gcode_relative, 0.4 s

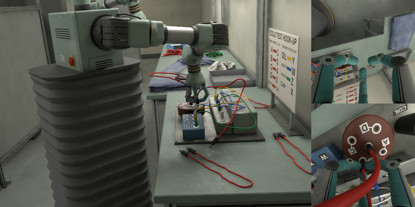R 508 -81 93, 7 -1 -100, 100 -7 7, 10, tips 0 -13 132, 11 6 132, -11 7 132. L 475 291 380, 26 5 -97, 33 94 13, 25, tips 0 21 133, 18 -11 133, -18 -10 132. Base. Camera -497 -1197 561, 54 79 -29, 81 -58 -8

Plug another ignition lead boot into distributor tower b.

T1 G91 G1 X-0.1 Y0.2 Z-11.7 A0.0 B0.0 C0.0 S7.5
T2 G91 G1 X-0.4 Y0.1 Z0.1 A0.0 B0.0 C0.0 S25.6
